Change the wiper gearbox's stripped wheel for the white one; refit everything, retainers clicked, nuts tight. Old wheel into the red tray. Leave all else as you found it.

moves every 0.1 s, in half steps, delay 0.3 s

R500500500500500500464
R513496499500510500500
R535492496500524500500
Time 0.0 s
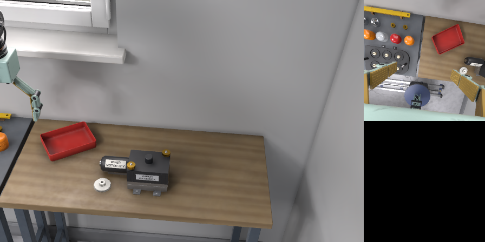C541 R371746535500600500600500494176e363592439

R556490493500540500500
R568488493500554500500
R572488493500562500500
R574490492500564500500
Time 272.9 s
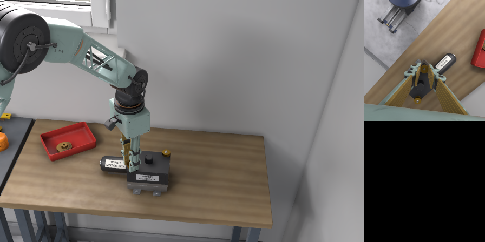C541 R471777519500600500453500588026e423616444

R500500500500580500500
R500500500500580500500
R500500500500578500500
R500500500500578500500
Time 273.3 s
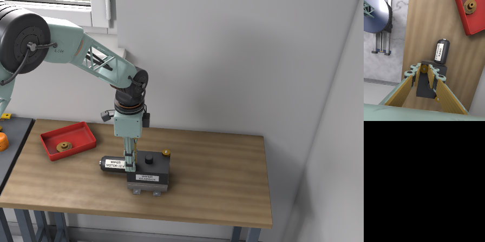C541 R471777519500600500512500599026e423616443

R500500500500580500500
R500500500500580500500
R500500500500580500500
R500500500500580500500
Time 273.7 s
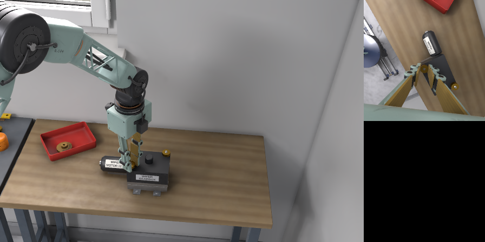C541 R471777519500600500561500579026e423616443

R500500500500578500500
R500500500500578500500
R500500500500580500500
R500500500500580500500
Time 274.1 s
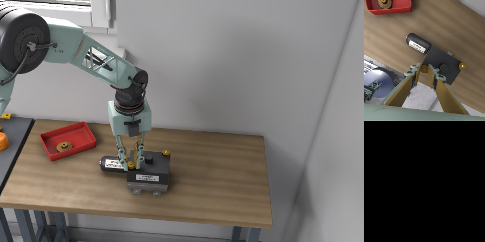C541 R471777519500600500598500522026e423615443

R500500500500580500500
R500500500500578500500
R500500500500580500500
R500500500500580500500
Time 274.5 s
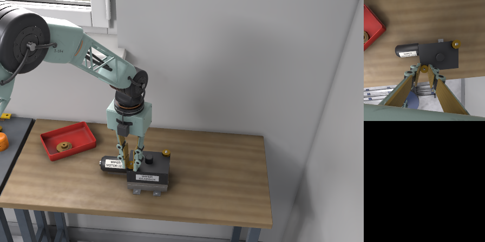C541 R471777519500600500593500462026e423615443

R500500500500580500500
R500500500500580500500
R500500500498578501500
R500500500498578501500
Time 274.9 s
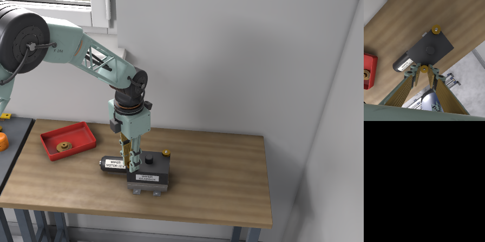C541 R471777519500600500554500416026e422615443

R500500500500580500500
R500500500500580500500
R500500500500580500500
R500500500500580500500
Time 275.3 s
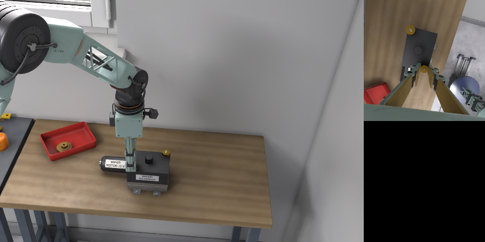C541 R471777519500600500497500400026e423616443

R500500500500580500500
R500500500500578500500
R500500500500578500500
R500500500500580500500
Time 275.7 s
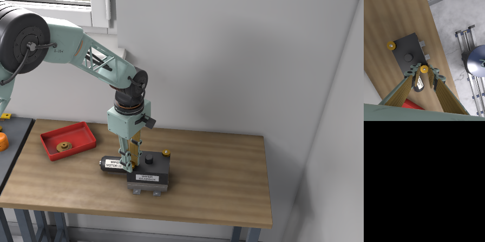C541 R471777519500600500440500420026e423616443

R500500500500580500500
R500500500500580500500
R500500500500580500500
R500500500500568500510
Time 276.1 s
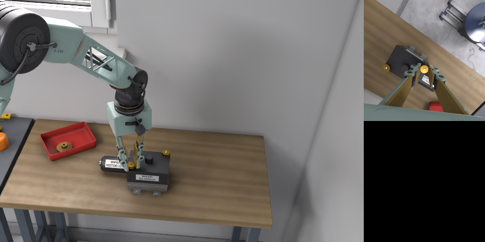C541 R471777519500600500405500469026e423616443

R500500500500538500500
R500500500500512500500
hold
hold
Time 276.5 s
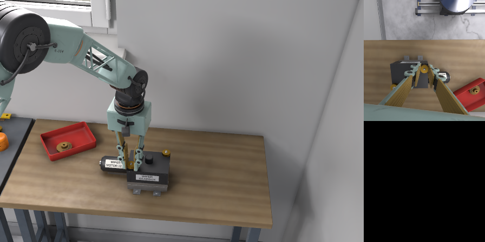C541 R471777519500600500403500526026e423616443

hold
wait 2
R500500500500466500500
R500500500500432500500
R500500500500420500500
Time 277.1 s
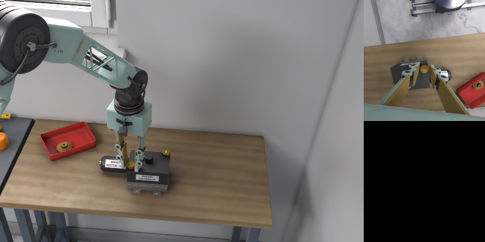C541 R471777519500600500405500531036e423616443

R500500500500422500500
R500500500500422500500
R500500500500420500500
R500500500500420500500
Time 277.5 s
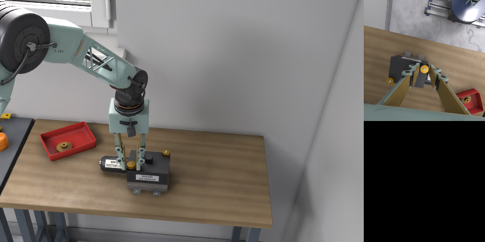C541 R471777519500600500400500491036e423616443

R500500500500420500500
R500500500500422500500
R500500500500422500500
R500500500500420500500
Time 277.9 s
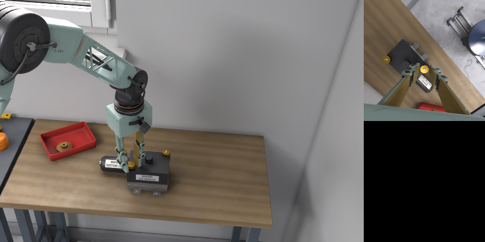C541 R471777519500600500424500435036e422616443

R500500500500420500500
R500500500500422500500
R500500500500422500500
R500500500500422500500
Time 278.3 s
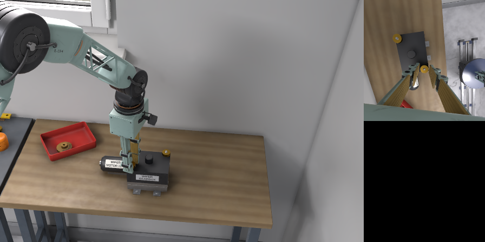C541 R471777519500600500474500403036e422616443

R500500500500420500500
R500500500500420500500
R500500500500422500500
R500500500500422500500
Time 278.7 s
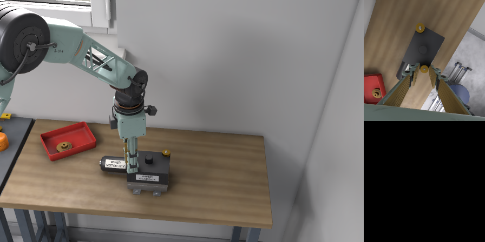C541 R471777519500600500534500406036e423616443

R500500500500420500500
R500502500500420500500
R500502500500422500500
R500500500500422500500
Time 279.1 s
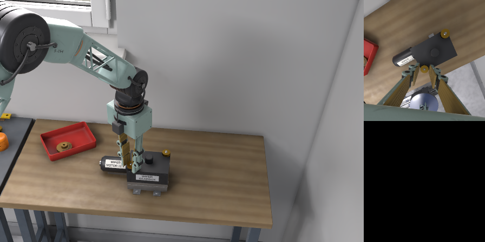C541 R471777519500600500577500436036e423616443

R500498500500420500500
R500500500500420500500
R500500500500420500500
R500500500500422500500
